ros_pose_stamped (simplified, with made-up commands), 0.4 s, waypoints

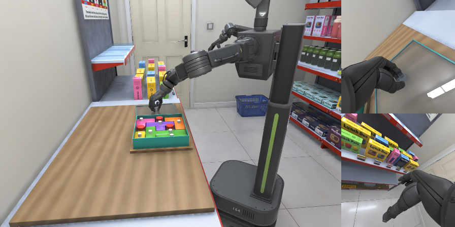R 418 -336 242, 0 0 -100, 100 0 0, 81, tips 13 -10 103, 18 89 104, 3 90 105, -11 90 102, -24 88 86. L 459 388 39, 0 0 -100, -74 -67 0, 8, tips 13 -29 104, 20 -50 105, 6 -50 105, -8 -34 54, -18 -33 49. Base. Camera -195 1268 490, 49 -77 -40, -85 -53 -2
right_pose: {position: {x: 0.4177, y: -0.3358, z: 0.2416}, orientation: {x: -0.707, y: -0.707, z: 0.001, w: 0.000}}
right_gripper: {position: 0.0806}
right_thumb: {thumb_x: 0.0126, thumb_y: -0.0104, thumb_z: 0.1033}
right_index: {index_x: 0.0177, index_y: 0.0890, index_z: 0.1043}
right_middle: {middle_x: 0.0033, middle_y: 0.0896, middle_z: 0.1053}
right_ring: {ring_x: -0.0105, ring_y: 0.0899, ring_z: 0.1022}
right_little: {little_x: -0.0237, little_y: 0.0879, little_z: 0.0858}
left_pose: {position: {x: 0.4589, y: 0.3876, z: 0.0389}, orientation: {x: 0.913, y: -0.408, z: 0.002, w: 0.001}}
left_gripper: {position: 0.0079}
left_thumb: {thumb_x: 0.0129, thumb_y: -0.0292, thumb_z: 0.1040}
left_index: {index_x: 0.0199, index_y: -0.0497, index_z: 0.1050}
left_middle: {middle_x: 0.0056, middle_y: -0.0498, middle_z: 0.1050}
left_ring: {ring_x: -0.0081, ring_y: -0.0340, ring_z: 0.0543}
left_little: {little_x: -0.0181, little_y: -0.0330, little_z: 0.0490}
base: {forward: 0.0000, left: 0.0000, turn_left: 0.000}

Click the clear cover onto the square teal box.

right_pose: {position: {x: 0.4176, y: -0.3360, z: 0.2416}, orientation: {x: -0.707, y: -0.707, z: 0.001, w: 0.000}}
right_thumb: {thumb_x: 0.0125, thumb_y: -0.0103, thumb_z: 0.1033}
left_pose: {position: {x: 0.4586, y: 0.3870, z: 0.0668}, orientation: {x: 0.913, y: -0.408, z: 0.002, w: 0.001}}
left_gripper: {position: 0.0000}
left_thumb: {thumb_x: 0.0141, thumb_y: -0.0439, thumb_z: 0.0992}
left_index: {index_x: 0.0181, index_y: -0.0414, index_z: 0.1024}
left_middle: {middle_x: 0.0045, middle_y: -0.0426, middle_z: 0.1023}
left_ring: {ring_x: -0.0080, ring_y: -0.0339, ring_z: 0.0509}
left_little: {little_x: -0.0174, little_y: -0.0331, little_z: 0.0459}
base: {forward: 0.0000, left: -0.0001, turn_left: 0.000}
